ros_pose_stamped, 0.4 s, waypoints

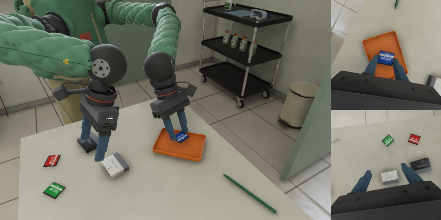R 720 -644 113, -17 -33 -93, -89 45 0, 84. L 869 -442 48, 35 -14 -93, -36 -93 0, 42. Camera 1071 -914 498, -38 72 -58, 90 44 -3
right_pose: {position: {x: 0.7200, y: -0.6441, z: 0.1129}, orientation: {x: 0.513, y: -0.837, z: 0.100, w: 0.162}}
right_gripper: {position: 0.0840}
left_pose: {position: {x: 0.8689, y: -0.4419, z: 0.0476}, orientation: {x: 0.965, y: -0.181, z: 0.188, w: 0.035}}
left_gripper: {position: 0.0417}

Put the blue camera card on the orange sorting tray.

right_pose: {position: {x: 0.7200, y: -0.6443, z: 0.1128}, orientation: {x: 0.513, y: -0.837, z: 0.100, w: 0.162}}
left_pose: {position: {x: 0.8674, y: -0.4436, z: 0.0192}, orientation: {x: 0.965, y: -0.181, z: 0.187, w: 0.035}}
left_gripper: {position: 0.0318}
